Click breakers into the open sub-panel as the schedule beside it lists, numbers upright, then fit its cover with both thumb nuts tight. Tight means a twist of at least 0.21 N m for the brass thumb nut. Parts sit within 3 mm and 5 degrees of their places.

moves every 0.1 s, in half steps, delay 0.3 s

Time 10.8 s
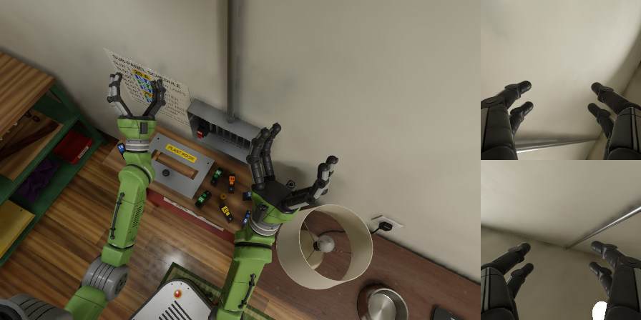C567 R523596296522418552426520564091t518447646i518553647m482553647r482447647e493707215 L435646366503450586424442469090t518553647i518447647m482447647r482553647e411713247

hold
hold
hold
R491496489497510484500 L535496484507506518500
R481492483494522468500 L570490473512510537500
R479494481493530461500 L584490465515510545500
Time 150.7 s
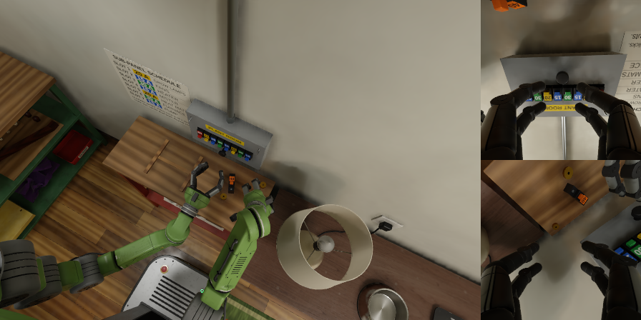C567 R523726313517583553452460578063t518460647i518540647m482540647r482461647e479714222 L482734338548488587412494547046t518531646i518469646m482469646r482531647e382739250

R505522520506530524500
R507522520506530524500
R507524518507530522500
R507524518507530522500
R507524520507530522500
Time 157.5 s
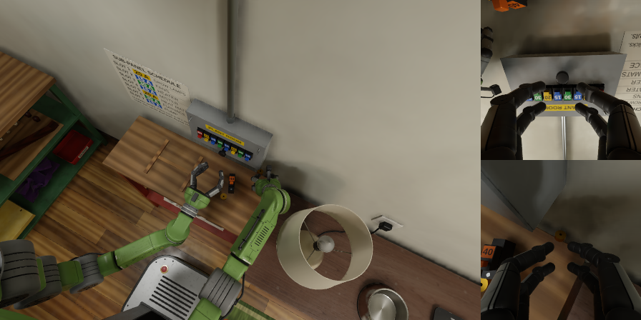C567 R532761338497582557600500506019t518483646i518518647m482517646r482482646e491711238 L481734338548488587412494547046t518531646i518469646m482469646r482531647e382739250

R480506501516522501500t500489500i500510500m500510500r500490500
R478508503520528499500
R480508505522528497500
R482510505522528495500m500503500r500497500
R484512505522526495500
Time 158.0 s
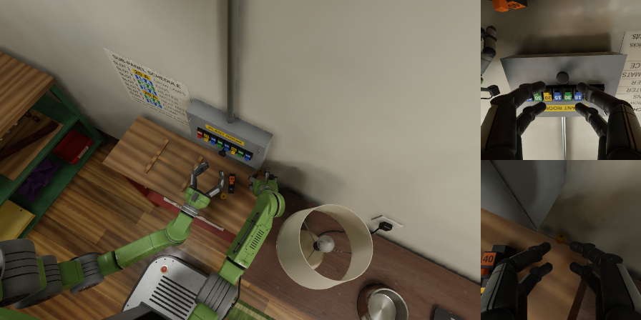C567 R530762339503578562600500495032t518475646i518524647m482524647r482476646e488713235 L482734338548488587412494547046t518531646i518469646m482469646r482531647e382739250

R486512505524524494500
R488512505525524492500
R490512505527520492500
R494512506527516492500
R496516502527510490500
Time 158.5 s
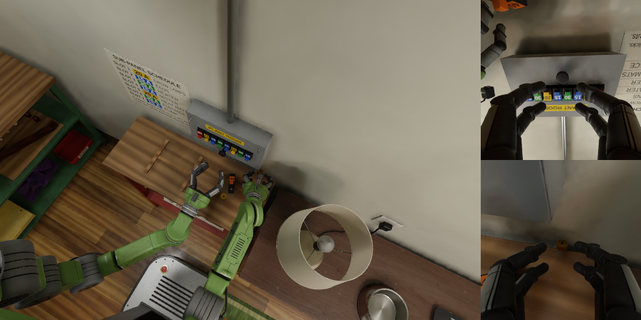C567 R527764341522564574596500472040t518472646i518528647m482528647r482472646e479720226 L482734338547488587412494547046t518531646i518469646m482469646r482531647e382739250

R496514504527504488500
R498516502527502488500
R502516502529502488500
R502516504527500490500
R502518504527500490500
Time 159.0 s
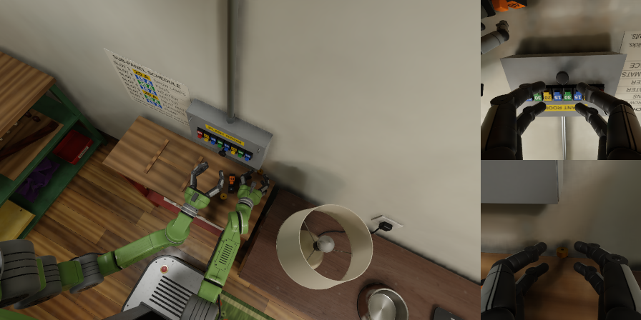C567 R526766342534543583593500462040t518472646i518528647m482528647r482472646e475725220 L481734338548488587412494547046t518531646i518469646m482469646r482531647e382739250

R504516504525500490500
R502514502523500491500
R502508502514500495500
hold
hold
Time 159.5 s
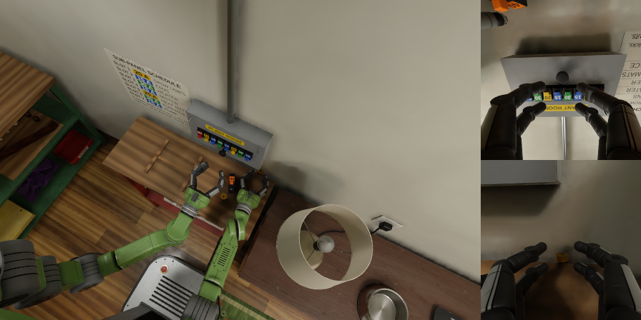C567 R527769344538520590592500461040t518472646i518528647m482528647r482472646e475730220 L482734338547488587412494547046t518531646i518469646m482469646r482531647e382739250

hold
R498500498
R498502500t500502500i500498500m500498500r500502500
R503506512500502498500t500504500i500493499m500494499r500506499
R508510527500504498500t500501500i500498500m500498500r500502500
R512510533500506500500t500504499i500493498m500493498r500506498
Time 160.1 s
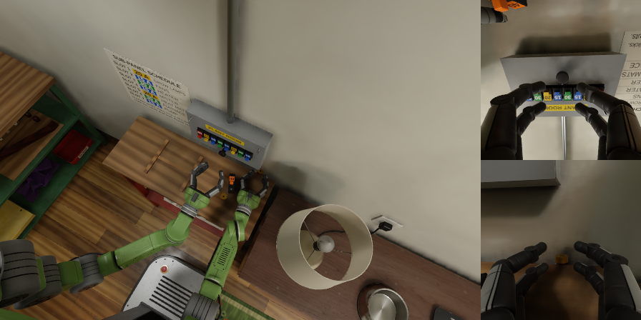C567 R527770344538515591592500462040t518472646i518528647m482528647r482472646e476731221 L481734338548488587412494547046t518531646i518469646m482469646r482531647e382739250

R512510529500506500500t500499500i500502500m500502500r500498500
R511508521500506500500r500498501
R507506512t500498501
R504502506
hold
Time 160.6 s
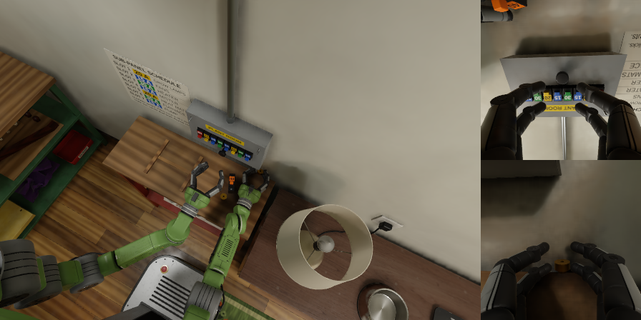C567 R530772351542515590591500458032t518475646i518523646m482523646r482476645e478729230 L482734338547488587412494547046t518531646i518469646m482469646r482531647e382739250

hold
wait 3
Rt500505500i500496501m500496501r500505500
hold
R502502500t500505500i500495500m500496500r500505500
Rt500503499i500496499m500496499r500504499
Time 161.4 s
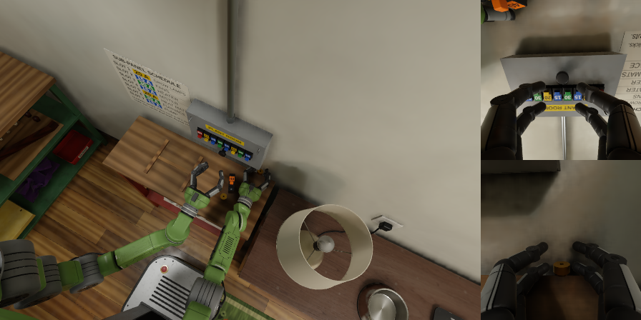C567 R530772352543515589590500457035t518474647i518525646m482526646r482474647e479728232 L481734338547488587412494547046t518531646i518469646m482469646r482531647e382739250

Rt500508497i500488496m500488496r500512496
Rt500512495i500482493m500482493r500519493
Rt500510497i500486495m500484495r500517494
Rt500494503i500508503m500500501r500499501
hold
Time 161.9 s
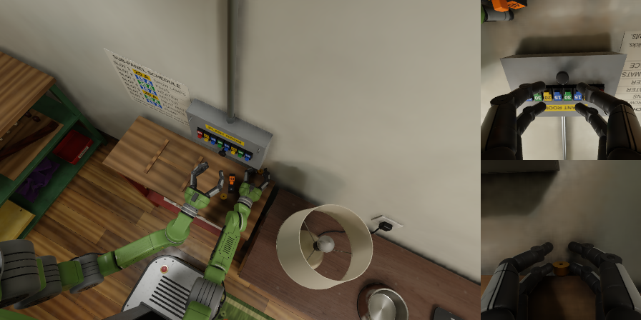C567 R531772352543515589590500457021t518482646i518519646m482520646r482480646e479728233 L481734338548488587412494547046t518531646i518469646m482469646r482531647e382739250

Rm500500501r500499501
hold
hold
hold
Ri500502501
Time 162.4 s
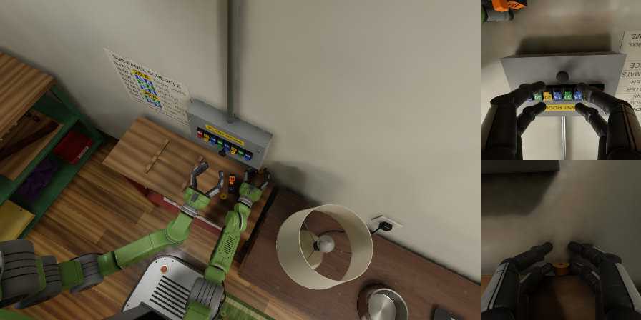C567 R531772352543515589590500457022t518481647i518519646m482521647r482479647e479728233 L481734338548488587412494547046t518531646i518469646m482469646r482531647e382739250

Rt500501500i500501501m500498500r500502500
Rt500505499i500496499m500493498r500507498
Rt500508497i500491497m500488496r500512496
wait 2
Rt500501500
hold
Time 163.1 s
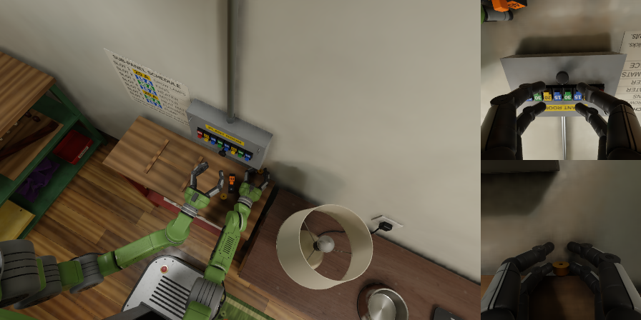C567 R531772352543515589590500457015t518485646i518515645m482519647r482480647e479728233 L481734338548488587412494547046t518531646i518469646m482469646r482531647e382739250

hold
Rt500495502i500507503m500498500r500503500
hold
Ri500506503r500504500
R498500498m500496500r500505499
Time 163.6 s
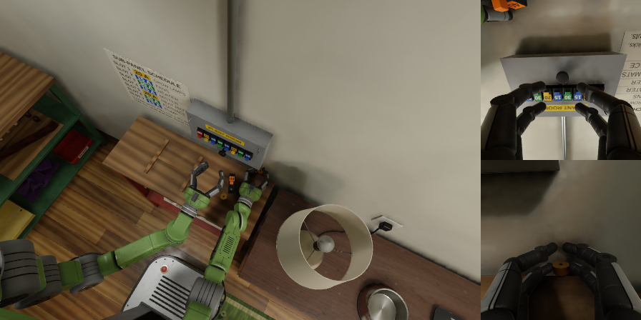C567 R531772352543515589590500457006t518488644i518510643m482519646r482480647e479728233 L481734338548488587412494547046t518531646i518469646m482469646r482531647e382739250

R498496498r500506499
R498494496m500495499r500506498
R495494488m500494499r500507498
R490494475
R483496459502496500500m500493498
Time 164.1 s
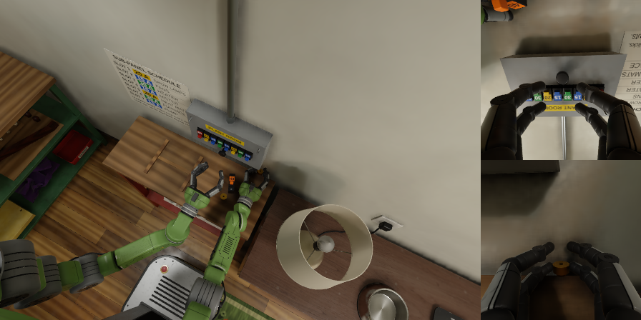C567 R530772352543515589590500457017t518483646i518517647m482520648r482480648e479728232 L481734338548488587412494547046t518531646i518469646m482469646r482531647e382739250

R478496442502494500500r500508498
R477500424500492500500m500492497r500508497
R477502420m500492497
R480506431502500498500m500492497r500509497
R483506451502502498500m500491497r500509497
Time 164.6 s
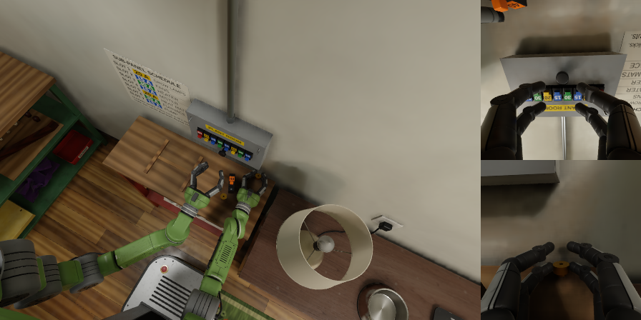C567 R527770344541515590591500459017t518483646i518517647m482519648r482481648e475731222 L481734338548488587412494547046t518531646i518469646m482469646r482531647e382739250

R488510469r500510496 L498502500
R493510486500502500500m500491497
R498506494m500490497
Rr500511497
Rr500511497
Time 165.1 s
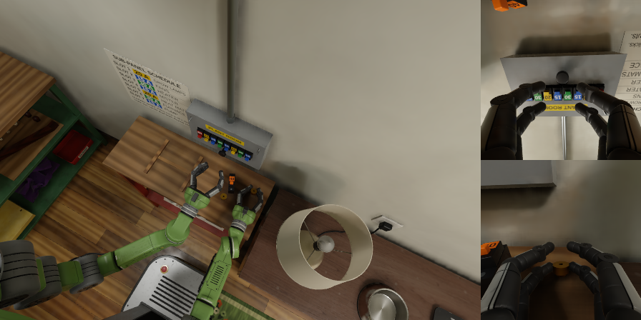C567 R522771329540515591592500460018t518483646i518517647m482519647r482481647e469733207 L481734338548488587412494547046t518531646i518469646m482469646r482531647e382739250

Rm500489496r500512496
hold
hold
R500504498m500489496r500513495
Rm500488496
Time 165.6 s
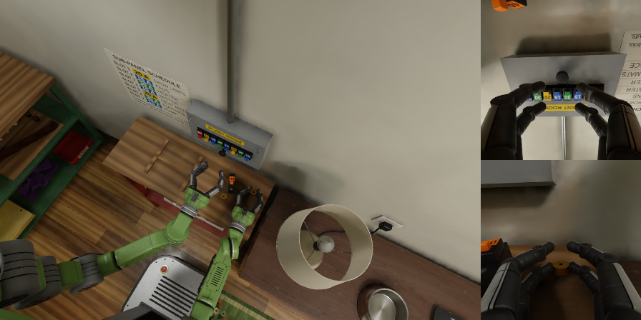C567 R522772328540515590591500459018t518483646i518517647m482519647r482481647e469733206 L481734338547488587412494547046t518531646i518469646m482469646r482531647e382739250

R500504498r500514495
hold
hold
Rt500495501i500505500m500493497r500509496
Rt500489500i500511500m500500497r500503496
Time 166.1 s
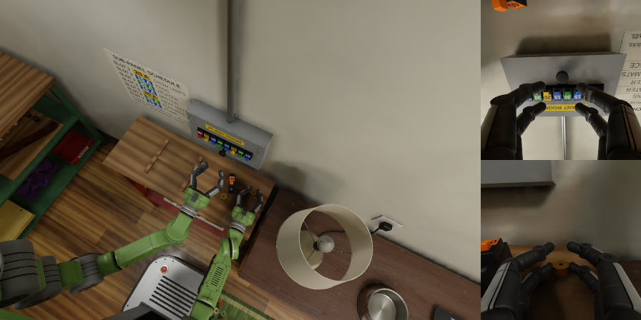C567 R522772328540515590591500459018t518483646i518517647m482518647r482481647e469733206 L481734338547488587412494547046t518531646i518469646m482469646r482531647e382739250

R500506498t500484500i500516500m500507498r500495497
Rt500487500i500514500m500512499r500491498
Rt500492500m500513500r500488500
Rm500510501r500489502
Rm500506501r500492502
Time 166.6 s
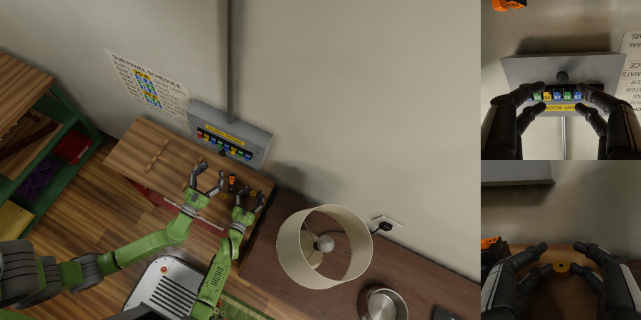C567 R522773328540515590591500459043t518470647i518529647m482522645r482479644e469733206 L481734338548488587412494547046t518531646i518469646m482469646r482531647e382739250

Rm500503501
Rr500498501
hold
R498498500498500500500
R498492500492498503500
R498486500486498507500
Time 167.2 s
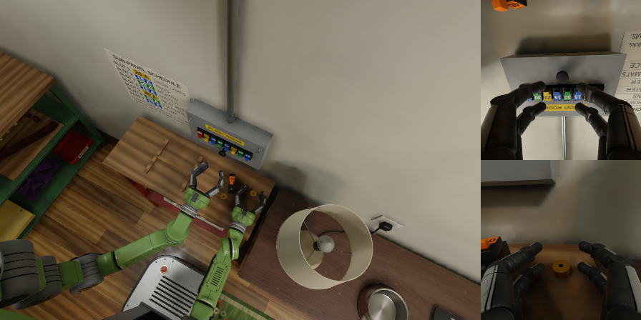C567 R523772328540515590591500459054t518465647i518535647m482535646r482466646e469733206 L481734338548488587412494547046t518531646i518469646m482469646r482531647e382739250

R500478500477500511500e497496490 Le500498500
R500476500471500512500e498492496
R502474502467500514500e503486508
R500476504465500516500
R502478506465500516500
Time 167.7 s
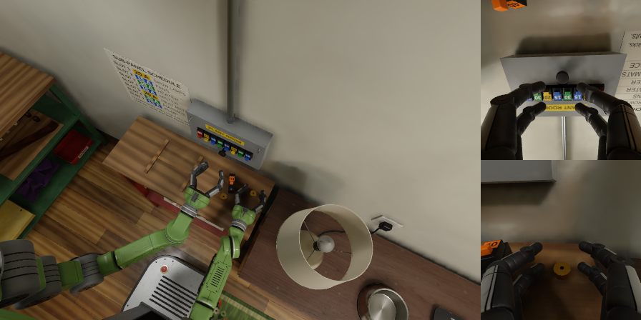C567 R522770328538526589592500460054t518465647i518535647m482535646r482465647e469732205 L481733338548488587412494547046t518531646i518469646m482469646r482531647e382739250

R502482506465498514500
R502486504469492510500
R502488504471486508500
R500490504473482508500
R500490506476482506500
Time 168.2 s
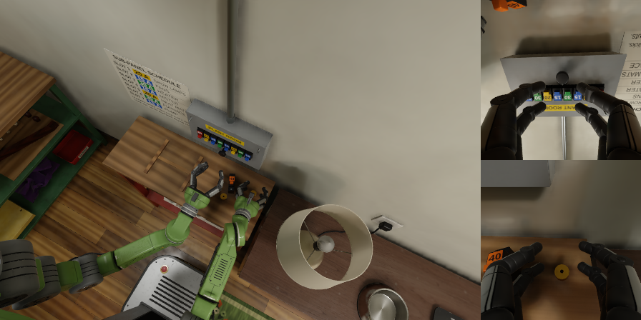C567 R523765329533556576592500461054t518465647i518535647m482535646r482465647e471728210 L481734338547488587412494547046t518531646i518469646m482469646r482531647e382738250

R500494506476482506500
R502496506475482508500
R502498506477482509500
R500502502480484507500
hold
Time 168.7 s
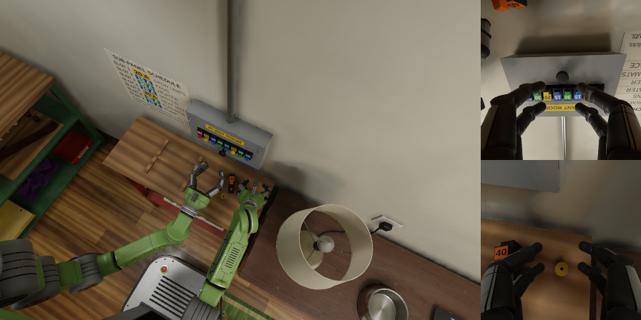C567 R523763330519574565597498475054t518465647i518535647m482535646r482465647e476723221 L481734338547488587412494547046t518531646i518469646m482469646r482531647e382738250

hold
hold
hold
hold
R502522500t500502500i500498500m500499501r500502500
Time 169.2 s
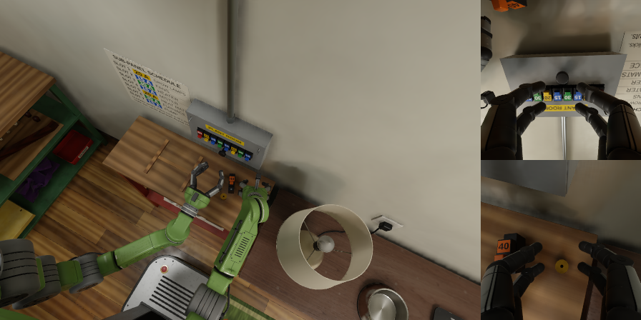C567 R523763331509583556599500485054t518465647i518535647m482535646r482465647e481719228 L481734338548488587412494547046t518531646i518469646m482469646r482531647e382738250

R502542500500498502500t500505500i500495500m500496501r500505500
R502546500t500502500i500499500m500499500r500501500
R500540498t500508499i500488498m500488498r500512498
R500528498t500502500i500498500m500497500r500502500
R498518498t500507499i500490498m500491498r500509498
